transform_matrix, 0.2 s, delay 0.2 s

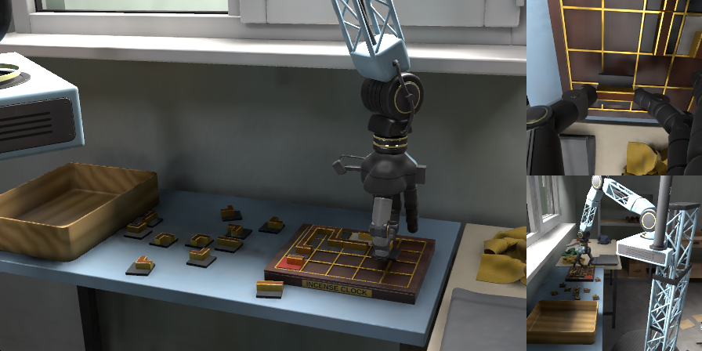R 721 -76 75, -2 -1 -100, 79 61 -2, 42, tips 0 -33 176, 30 99 175, 0 33 178, -30 99 175. Camera -61 -992 624, 47 82 -33, 86 -51 -3
matrix: -0.613 0.790 -0.021 0.721 0.790 0.612 -0.011 -0.076 0.004 -0.023 -1.000 0.075; gripper: 0.042; thumb: 0.000 -0.033 0.176; index: 0.030 0.099 0.175; middle: 0.000 0.033 0.178; ring: -0.030 0.099 0.175

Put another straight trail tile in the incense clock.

matrix: -0.612 0.791 -0.012 0.743 0.791 0.612 -0.013 -0.095 -0.003 -0.018 -1.000 0.074; gripper: 0.028; thumb: 0.000 -0.023 0.173; index: 0.030 0.100 0.174; middle: 0.000 0.017 0.174; ring: -0.030 0.100 0.174
